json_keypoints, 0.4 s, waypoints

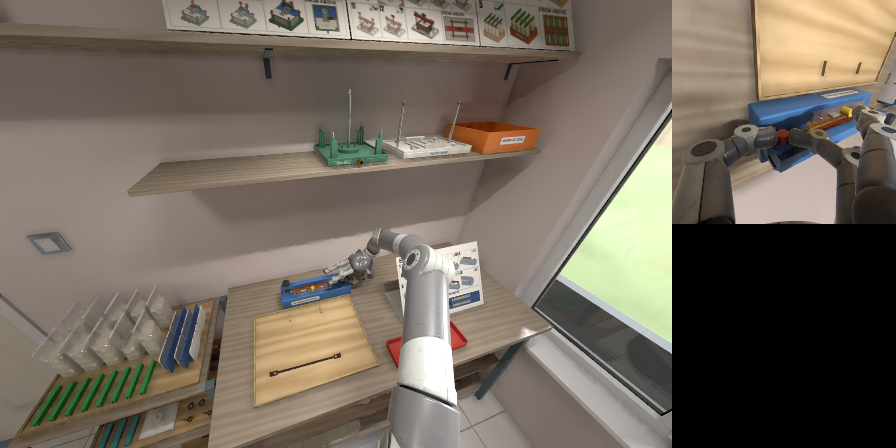R 744 -138 86, 9 53 -84, -1 85 53, 11, tips 0 -20 158, 30 97 175, 0 15 161, -30 108 170. Base. Camera 26 131 885, 81 -25 -53, -29 -96 0
{"arm": {"points": [733.7, -201.1, 187.7, 744.1, -151.0, 78.1, 743.9, -124.3, 94.7], "thumb": [0.0, -19.6, 157.8], "index": [30.3, 96.8, 175.3], "middle": [0.0, 15.1, 160.7], "ring": [-30.3, 108.2, 170.2]}, "base": [0.0, 0.0, 0.000]}

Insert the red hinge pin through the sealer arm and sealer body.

{"arm": {"points": [736.2, -201.3, 187.0, 746.7, -146.4, 80.3, 746.5, -129.4, 90.9], "thumb": [0.0, -15.4, 156.1], "index": [30.3, 95.8, 175.3], "middle": [0.0, 9.5, 158.1], "ring": [-30.3, 107.7, 169.9]}}
